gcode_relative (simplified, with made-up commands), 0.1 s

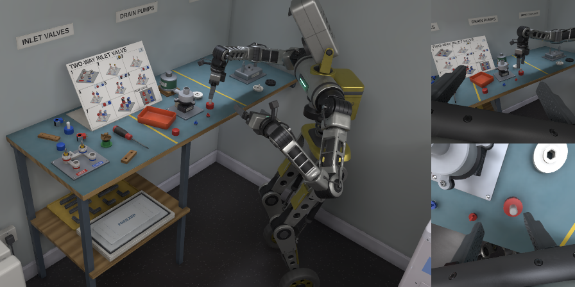R 437 -287 90, 11 0 -99, -28 -96 -3, 62. L 388 229 304, 28 -96 -7, -91 -25 -34, 110. Base. Camera 800 1651 1154, -17 -81 -57, -99 15 8

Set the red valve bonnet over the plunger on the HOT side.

T1 G91 G1 X0.6 Y-5.4 Z-13.3 A0.0 B1.6 C-0.8 S62.3
